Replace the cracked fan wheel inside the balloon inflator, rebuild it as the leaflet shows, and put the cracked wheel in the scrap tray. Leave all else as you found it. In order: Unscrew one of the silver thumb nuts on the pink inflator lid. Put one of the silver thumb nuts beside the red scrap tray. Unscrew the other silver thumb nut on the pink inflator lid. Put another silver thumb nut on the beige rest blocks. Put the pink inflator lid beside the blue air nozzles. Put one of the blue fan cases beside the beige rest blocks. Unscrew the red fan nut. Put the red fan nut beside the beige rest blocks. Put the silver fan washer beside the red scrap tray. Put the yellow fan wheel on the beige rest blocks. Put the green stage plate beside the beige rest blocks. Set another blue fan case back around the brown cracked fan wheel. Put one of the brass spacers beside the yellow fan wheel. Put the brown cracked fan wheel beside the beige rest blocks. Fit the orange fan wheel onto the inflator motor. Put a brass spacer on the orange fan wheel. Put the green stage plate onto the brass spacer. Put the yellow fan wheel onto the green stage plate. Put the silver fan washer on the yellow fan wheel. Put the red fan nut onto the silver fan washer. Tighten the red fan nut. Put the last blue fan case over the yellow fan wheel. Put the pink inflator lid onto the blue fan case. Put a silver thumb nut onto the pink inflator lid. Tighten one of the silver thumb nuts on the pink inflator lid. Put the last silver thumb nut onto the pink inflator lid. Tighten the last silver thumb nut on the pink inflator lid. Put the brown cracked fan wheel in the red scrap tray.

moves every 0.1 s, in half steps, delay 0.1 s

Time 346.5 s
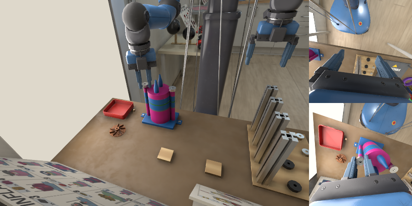C537 R483579375500600500598500482024e512526450 L588566377500600500593500464094e639515439

R499496502500604500500
R499498502500604500500
R501498503500604500500
R501498503500602500500
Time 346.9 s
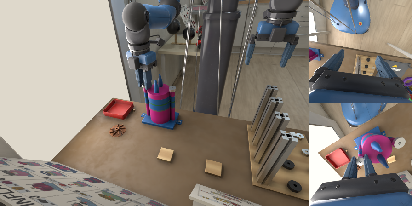C537 R483579375500600500564500423024e512526450 L588566377500600500593500464094e639515439

R501498503500602500500
R501498503500602500500
R502498501500604500500
R502498501500604500500
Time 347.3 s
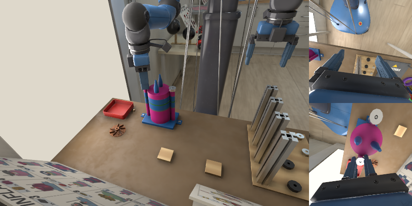C537 R483579376500600500491500400024e512526450 L588566377500600500593500464094e639515439

R502498501500602500500
R500498500500602500500
R500496500500602500500
R500498500500604500500
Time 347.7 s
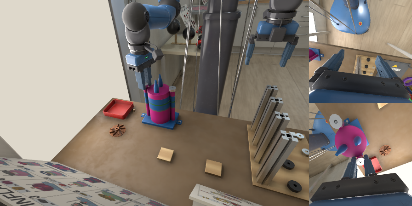C537 R483579376500600500424500435024e512526449 L588566377500600500593500464094e639515439

R500498500500604500500
R500498500500604500500
R500498500500596500515
R500498500500560500509
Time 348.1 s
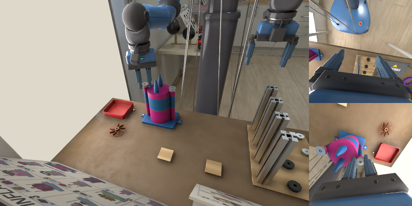C537 R483579376500600500400500506024e512526449 L588566377500600500593500464094e639515439

hold
hold
R500498500500500500500
hold
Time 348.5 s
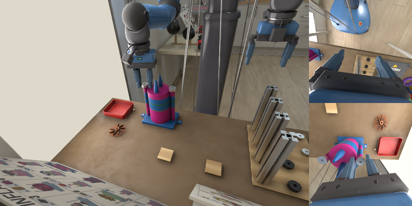C537 R483579376500600500401500515033e512526449 L588566377500600500593500464094e639515439

R500498500500494500500
R500498500500456500500
R500500500500416500500
R500500500500400500500
